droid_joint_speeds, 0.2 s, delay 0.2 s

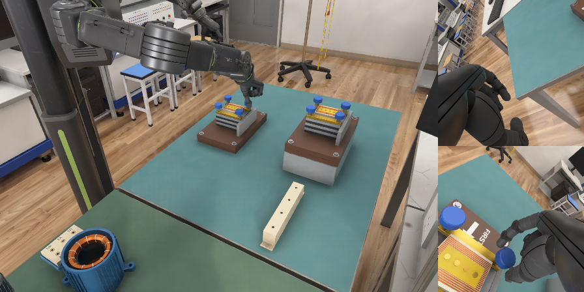R joints 89 46 -112 99 80 -31 8, 538 -130 110, 0 -1 -100, 64 77 0, 8, tips -2 24 105, 28 53 105, 5 38 58, -8 34 53, -18 34 47. L joints 102 82 -115 125 65 -44 30, 453 289 181, 0 0 -100, -93 38 0, 16, tips 14 -20 90, 14 -59 92, 5 -36 62, -8 -34 55, -18 -33 50. Torso joints 739. Base. Camera 354 -1074 617, 7 81 -58, 99 -11 -3

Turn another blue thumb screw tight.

[0.00, 0.00, 0.00, -0.01, 0.00, 0.00, 0.00, 1.00, 0.023, -0.010, 0.000, -0.004, -0.004, -0.004, 0.000, 0.000, 0.000, 0.000, 0.000, 0.000, 0.000, 0.000, 0.000, 0.00, 0.00, 0.00, 0.00, 0.00, 0.00, 0.00, 0.81, 0.000, 0.000, 0.000, 0.000, 0.000, 0.000, 0.000, 0.000, 0.000, 0.000, 0.000, 0.000, 0.000, 0.000, 0.000, 0.000, 0.000, 0.000, 0.00]
